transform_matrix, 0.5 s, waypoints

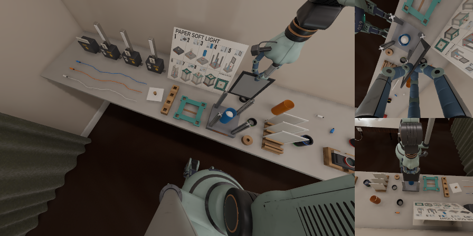R 426 61 345, -2 0 -100, 100 1 -2, 1, tips 0 -10 147, 6 5 146, -6 5 146. Base. Camera 24 231 702, 34 13 -93, 37 -93 0
matrix: -0.008 1.000 -0.018 0.426 1.000 0.008 0.003 0.061 0.003 -0.018 -1.000 0.345; gripper: 0.001; thumb: 0.000 -0.010 0.147; index: 0.006 0.005 0.146; middle: -0.006 0.005 0.146
base: 0.000 0.000 0.000

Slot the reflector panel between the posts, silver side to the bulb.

matrix: -0.016 0.999 -0.038 0.429 1.000 0.016 0.004 0.062 0.005 -0.038 -0.999 0.241; gripper: 0.000; thumb: 0.000 0.002 0.141; index: -0.005 -0.003 0.138; middle: 0.006 -0.003 0.138
